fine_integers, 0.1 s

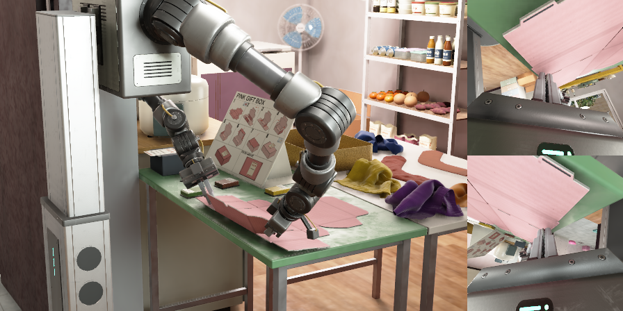R 361 -164 43, -1 73 -68, -81 -40 -42, 3. L 350 160 43, 5 -73 -68, 84 -33 42, 3. Base. Camera -597 -1702 707, 47 85 -24, 88 -48 0
36060,-16432,4347,-21106,10796,4855,273,35033,15969,4265,20585,11646,-4405,277,0,0,0

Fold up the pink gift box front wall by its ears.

36177,-16437,3979,-19479,15286,6525,40,35152,15880,3996,18745,15993,-6100,0,-7,0,4
